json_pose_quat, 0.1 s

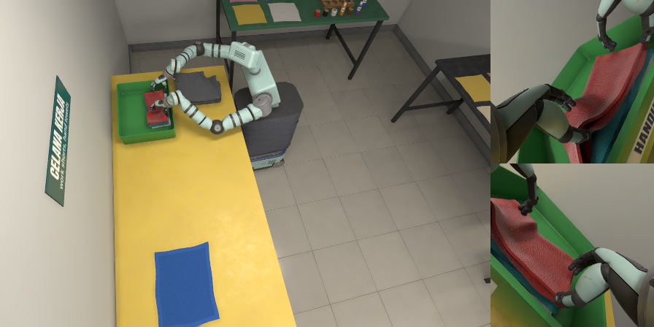R 736 -102 85, 17 6 -98, 98 5 17, 45, tips 13 11 104, 18 68 106, 3 68 105. L 754 70 86, 16 -6 -99, -91 37 -17, 46, tips 12 -10 105, 18 -69 105, 3 -68 105. Base. Camera 672 1310 1532, -20 -46 -87, -96 26 9
{"right": {"position": [0.736, -0.102, 0.085], "rotation": [0.040, 0.686, 0.722, 0.081], "gripper": 0.045, "thumb": [0.013, 0.011, 0.104], "index": [0.018, 0.068, 0.106], "middle": [0.003, 0.068, 0.105]}, "left": {"position": [0.754, 0.070, 0.086], "rotation": [0.049, -0.555, 0.828, -0.071], "gripper": 0.046, "thumb": [0.012, -0.010, 0.105], "index": [0.018, -0.069, 0.105], "middle": [0.003, -0.068, 0.105]}, "base": [0.000, 0.000, 0.000]}

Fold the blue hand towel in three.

{"right": {"position": [0.734, -0.102, 0.086], "rotation": [0.038, 0.689, 0.719, 0.076], "thumb": [0.012, 0.010, 0.104], "middle": [0.003, 0.069, 0.105]}, "left": {"position": [0.750, 0.071, 0.087], "rotation": [0.047, -0.569, 0.818, -0.066], "thumb": [0.012, -0.010, 0.104]}}
